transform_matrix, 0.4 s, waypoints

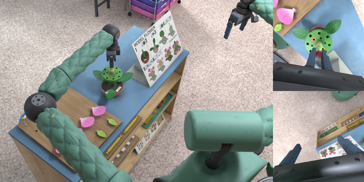R 493 -651 429, 0 0 -100, 0 100 0, 110. L 816 -127 227, 0 0 -100, 83 -55 0, 16. Camera -77 450 1293, 48 -42 -77, -60 -80 5
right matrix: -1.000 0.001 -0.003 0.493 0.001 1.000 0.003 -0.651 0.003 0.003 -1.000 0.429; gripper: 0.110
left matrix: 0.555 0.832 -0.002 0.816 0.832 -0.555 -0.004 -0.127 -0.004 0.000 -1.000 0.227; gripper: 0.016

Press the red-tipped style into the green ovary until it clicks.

right matrix: -1.000 0.000 -0.003 0.493 0.000 1.000 0.003 -0.650 0.003 0.003 -1.000 0.429
left matrix: 0.554 0.832 0.005 0.816 0.832 -0.554 0.003 -0.127 0.006 0.003 -1.000 0.221; gripper: 0.000
